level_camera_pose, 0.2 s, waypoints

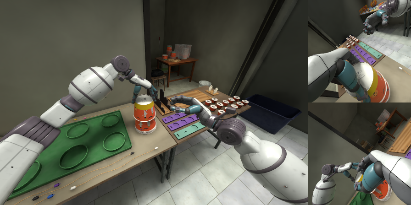R 99 301 413, -99 0 14, 14 0 99, 40, tips 21 28 154, 33 88 155, 9 88 154. L -60 364 550, 0 100 -1, -97 0 -24, 118, tips 21 16 151, 30 -123 156, 6 -122 154. Base. Head 0 35. Camera 1412, 0 57 82, 100 0 0
R525575353401500514514500599040t500500500i500500500m500500500 L485591388500600499403500476118t500500500i500500500m500500500 B500500500 E500500

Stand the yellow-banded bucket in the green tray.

L484580387505599489406501467102t500490503i500501500m500503500
